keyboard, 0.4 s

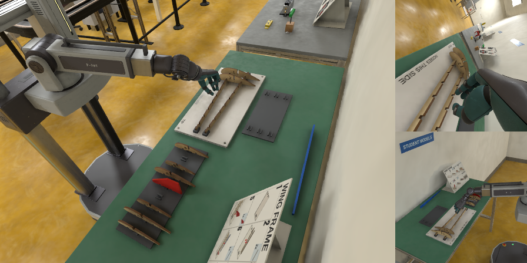R -10 698 880, 37 91 -19, 51 -3 86, 18, tips 15 31 122, 24 64 123, 6 64 123, -9 31 78, -19 32 71. Base. Camera 794, -9 74 67, 99 12 0

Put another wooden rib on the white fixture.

> a44 f4 s82
